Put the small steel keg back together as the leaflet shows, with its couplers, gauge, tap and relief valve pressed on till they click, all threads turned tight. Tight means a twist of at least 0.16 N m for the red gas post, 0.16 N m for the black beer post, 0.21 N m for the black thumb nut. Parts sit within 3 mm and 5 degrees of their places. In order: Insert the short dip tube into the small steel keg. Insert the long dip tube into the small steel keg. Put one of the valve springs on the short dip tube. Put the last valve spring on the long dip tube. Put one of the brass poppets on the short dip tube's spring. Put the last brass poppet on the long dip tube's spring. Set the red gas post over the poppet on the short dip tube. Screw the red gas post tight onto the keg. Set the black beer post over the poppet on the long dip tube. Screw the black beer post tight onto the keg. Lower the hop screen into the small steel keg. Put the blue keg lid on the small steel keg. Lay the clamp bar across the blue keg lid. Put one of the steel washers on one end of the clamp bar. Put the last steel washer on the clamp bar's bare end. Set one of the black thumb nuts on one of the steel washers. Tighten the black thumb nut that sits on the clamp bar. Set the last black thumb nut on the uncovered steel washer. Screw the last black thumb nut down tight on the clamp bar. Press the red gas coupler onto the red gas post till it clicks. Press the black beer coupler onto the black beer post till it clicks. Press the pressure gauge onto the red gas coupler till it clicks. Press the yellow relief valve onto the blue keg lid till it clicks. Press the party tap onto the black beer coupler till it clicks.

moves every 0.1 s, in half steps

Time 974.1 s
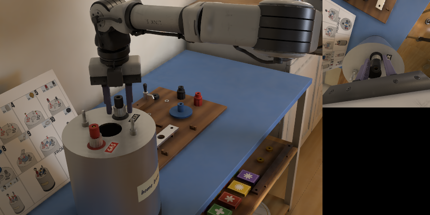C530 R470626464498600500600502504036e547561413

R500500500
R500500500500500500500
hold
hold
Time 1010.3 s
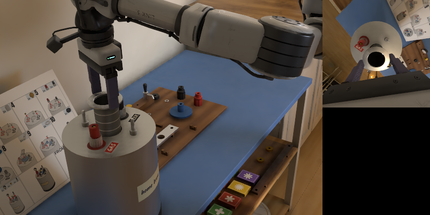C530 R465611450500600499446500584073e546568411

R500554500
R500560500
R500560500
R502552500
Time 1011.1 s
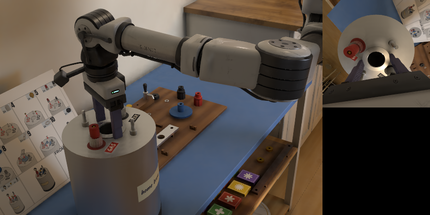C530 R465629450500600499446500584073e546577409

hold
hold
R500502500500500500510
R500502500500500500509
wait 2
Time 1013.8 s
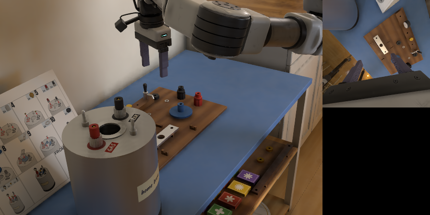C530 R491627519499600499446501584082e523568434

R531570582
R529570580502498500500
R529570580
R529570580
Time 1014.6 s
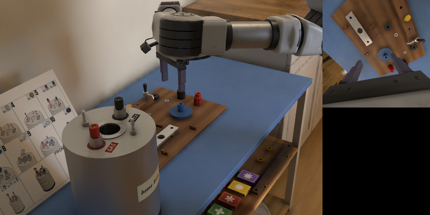C530 R504657552500600499444501583082e507581463

R526568571
R520566555
R514560536
R506546517
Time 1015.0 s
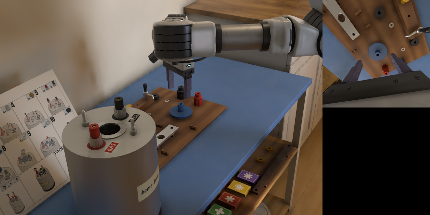C530 R509670564500600499444501583082e504589476

R503532506
R500518502
hold
hold
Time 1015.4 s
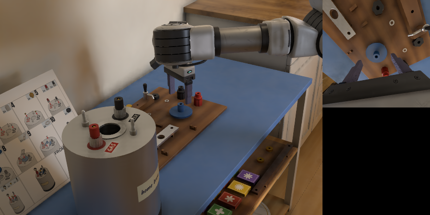C530 R509675565500600499444500583082e504591478

hold
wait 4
R502520500502500500460
R504538500502500500460
R504546500500500498460
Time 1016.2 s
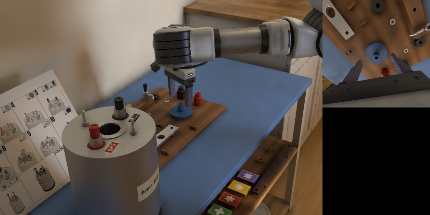C530 R509679565500600500444500583082e504593478

R502542500
R500532500500500500460
R500520500
hold
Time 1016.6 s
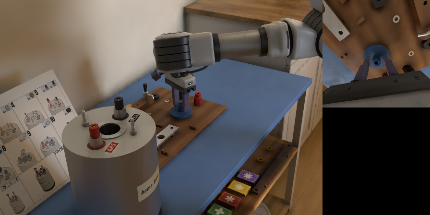C530 R509685565500600500444500583042e504597479

hold
hold
hold
hold
R500500500500500500467
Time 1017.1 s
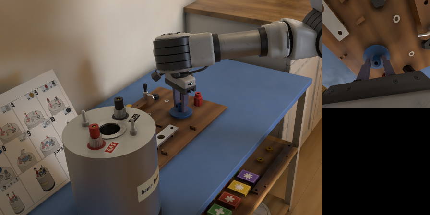C530 R509686565500600500444500583026e504597479

hold
hold
hold
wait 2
R498480498
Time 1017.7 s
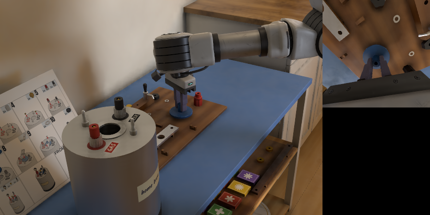C530 R509685565500600500444500583021e504597479

R497456494
R492426481
R486410464
R478408443
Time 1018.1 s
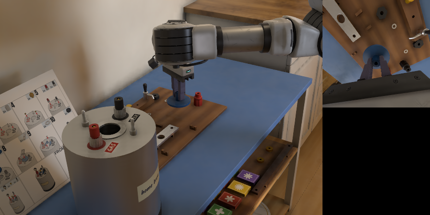C530 R507670559500600500444500583021e505589473

R474414429
R473418422
R471420420
R471420420
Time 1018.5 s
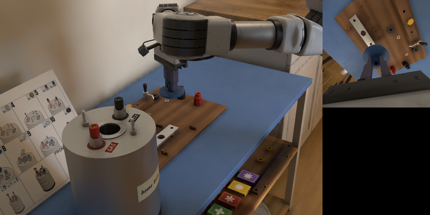C530 R501653543500600500444500583021e509578456

R471420420
R469420420498502500500
R469420420
R471420420
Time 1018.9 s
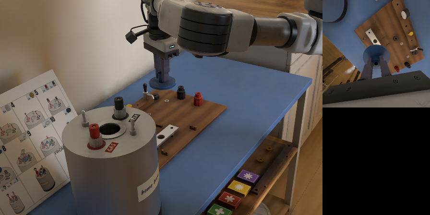C530 R495636527500600500445500583021e518570441

R471420420
R471420420
R469420420
R467426416498502498500
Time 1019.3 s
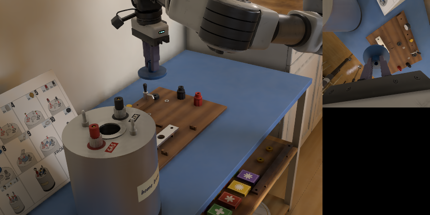C530 R488619510500600500445500584021e528563430

R466434412
R465444405
R463454399
R462468395
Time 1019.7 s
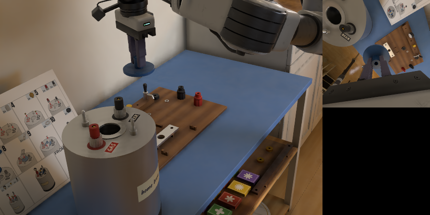C530 R480608490501600499446501584021e536561422

R460478393
R460490391
R460496391
R460500391
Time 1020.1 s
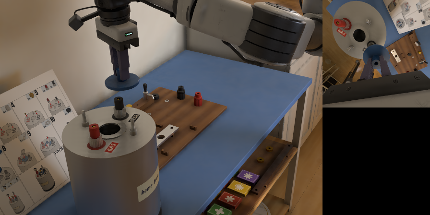C530 R472606467501600499446501584021e543563415

R460504395500502502500
R466522410
R476540433
R486552462498500500500
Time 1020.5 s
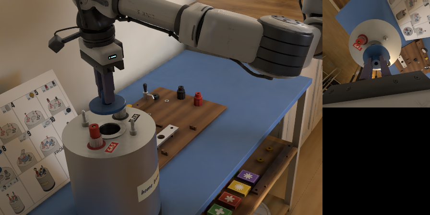C530 R465612450500600499446501584021e545568412

R494552485
R500540498
R500526500
R500512502
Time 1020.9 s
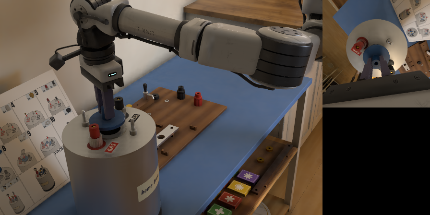C530 R465619449500600499446501584021e546572410

hold
hold
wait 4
R502502500
R502506500
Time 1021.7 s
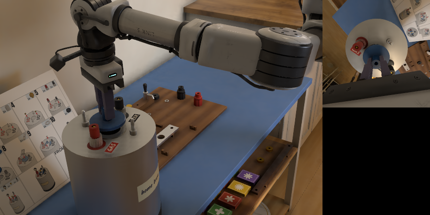C530 R465620450500600499446501584021e546572410

R502510500502500502500
R500512498
R500512498
R500512500
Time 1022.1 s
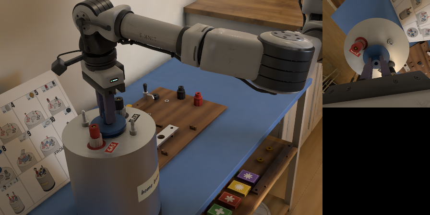C530 R465622450500600500446500584021e546574410

R500512500
R500512500
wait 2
R500502500500500500532
hold
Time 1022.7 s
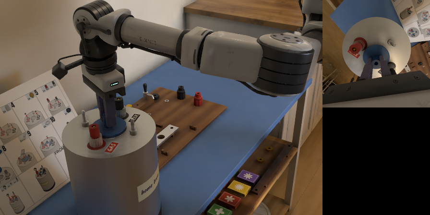C530 R465624450500600500446500584021e546575409

hold
hold
hold
hold
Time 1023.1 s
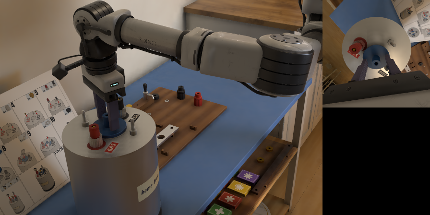C530 R465624450500600500446500584053e546575409

hold
hold
R500498500
R500482500
R502462502
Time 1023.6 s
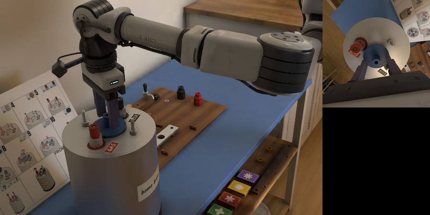C530 R465622450500600500446500584053e546574409

R507446523500498500500
R514440550500494500500
R525456577500494500500
R533482598500492500500
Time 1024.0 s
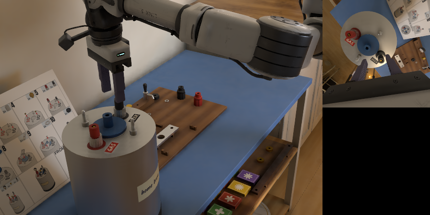C530 R469612461499600500443500582053e545568412

R536498607500492500500
R536502609500490498500
R536508609500490498500
R536518607500490500500
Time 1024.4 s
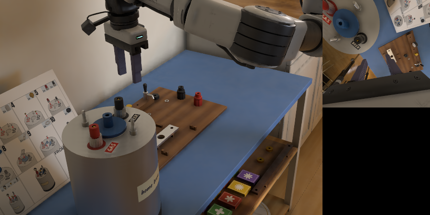C530 R477613484500600499438501578053e539565417

R533534600500490500500
R531552594500488500500
R529570584502488500500
R524584571502488500500
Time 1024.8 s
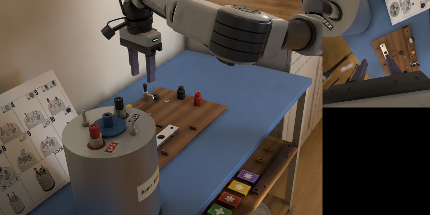C530 R484625502500600499431500573053e531567424

R519594559502488500500
R518600552500488500500
R517604548500490500500
R517604546500490500500
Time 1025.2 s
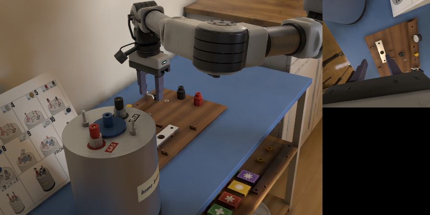C530 R487646513500600499426501567053e524575430

R517602546502490500500
R517602546502488500500
R515600542500490500500
R514596538500490500500
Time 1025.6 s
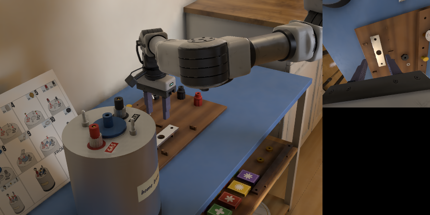C530 R491667522500600499421501561053e517585437

R509582527
R504568517502496500500
R503548506
R502532502
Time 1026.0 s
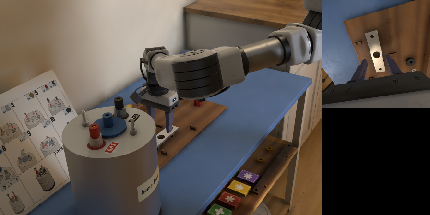C530 R492680526501600500419501559053e514594442

R500514500
hold
hold
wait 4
R498514500498500502500
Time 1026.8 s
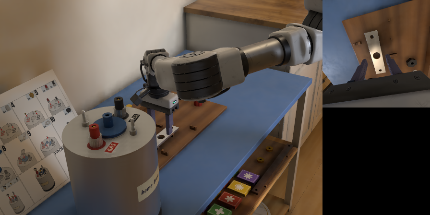C530 R492681526500600500419500559053e514594442

R496528502
R498534502
R500530500
R500522498
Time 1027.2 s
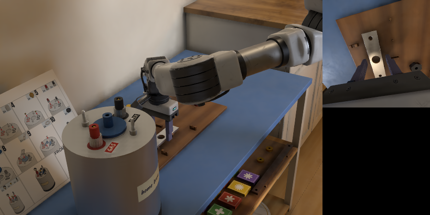C530 R492688526500600499419500559053e514597444

R500514500
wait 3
R500500500500500500460
R500500500500500500460
R500500500500500500460
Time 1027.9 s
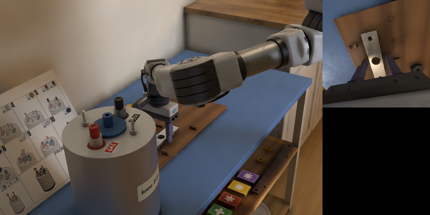C530 R492689526500600499419500559053e514598444

hold
hold
R500500500500500500460
hold
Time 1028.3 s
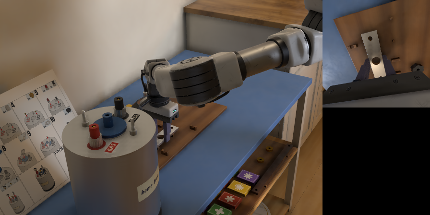C530 R492689526500600499419500559035e514598444

hold
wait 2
R500480498500498500500
R498454498500496500500
R497424494500490500500
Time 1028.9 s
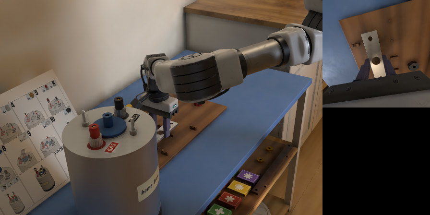C530 R491683525500600499418500557035e514596443

R495404487500482500500
R494398481500472500500
R493402477500464500500
R491406475500460500500
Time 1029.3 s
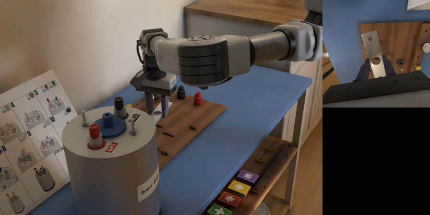C530 R490662521500600499408500538035e517585438

R491408475500460500500e521456476
R491408473500462500500
R491410473500462500500
R491410473498460500500
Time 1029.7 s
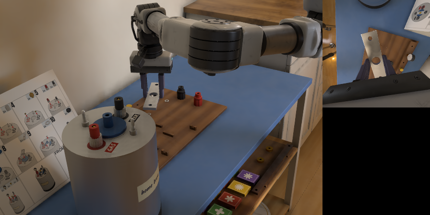C530 R488643516499600500401500511035e522575433

R491408475498460500500
R489408475500460500500
R489412473500460500500
R488420466500460500500
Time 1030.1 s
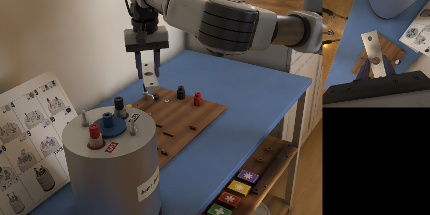C530 R486625510500600499402500482035e527564430

R487428458500460500500
R484440450500460500500
R481452441500460500500e527496475
R476466431500460500500e522518468
